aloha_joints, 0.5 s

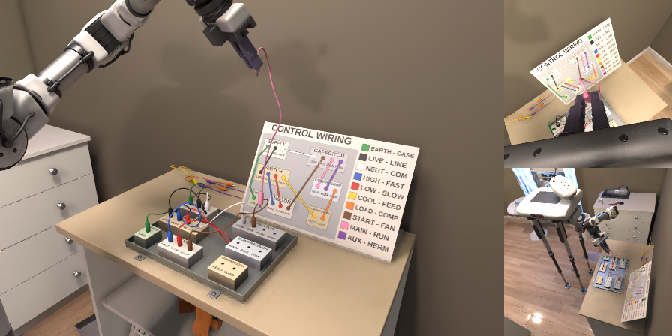R joints -11 116 60 106 -85 -99 -73, 611 -359 485, 58 -26 -77, -42 -91 0, 11. Torso joints 673. Base. Camera -19 -752 560, 78 49 -39, 53 -85 1
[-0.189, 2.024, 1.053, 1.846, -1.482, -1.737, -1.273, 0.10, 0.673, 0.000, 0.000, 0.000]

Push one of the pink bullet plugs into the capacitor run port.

[0.137, 1.962, 1.266, 1.676, -1.304, -1.702, -1.356, 0.00, 0.673, 0.000, 0.000, 0.000]
